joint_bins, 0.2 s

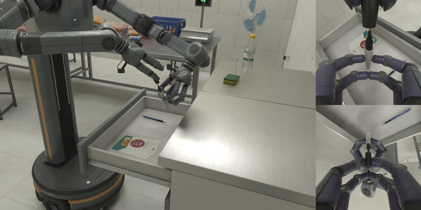R joints 14 73 -23 120 -104 39 73, 613 -164 293, 61 49 -62, -71 69 -15, 12, tips 22 -15 176, 22 16 176, -22 7 172, -22 -7 172. L joints 62 1 -64 33 -87 85 156, 651 -154 154, -35 -53 -78, -71 69 -15, 12, tips 22 15 156, 22 -16 156, -22 -8 152, -22 8 152. Torso joints 684. Camera 1003 -1184 670, -32 84 -44, 93 36 3

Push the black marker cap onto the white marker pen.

128 121 124 123 123 127 125 0 128 128 128 128 128 128 128 128 128 128 128 128 128 128 128 127 128 128 128 0 128 128 128 128 128 128 128 128 128 128 128 128 128
